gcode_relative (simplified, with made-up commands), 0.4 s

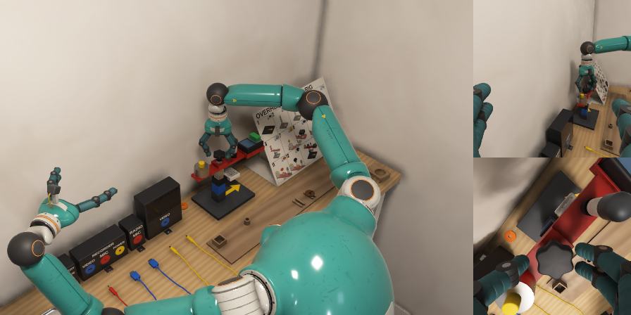R 557 -191 229, -1 0 -100, -72 -69 1, 49, tips 0 -34 145, 12 33 147, -12 33 147. L 467 343 469, 50 -87 -7, -87 -49 -11, 126, tips 0 75 145, 12 -74 147, -12 -74 147. Base. Camera -445 738 1297, 55 -56 -62, -70 -71 2

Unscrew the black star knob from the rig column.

T1 G91 G1 X0.1 Y-1.4 Z-0.1 A-0.6 B-0.1 C-50.3 S49.5
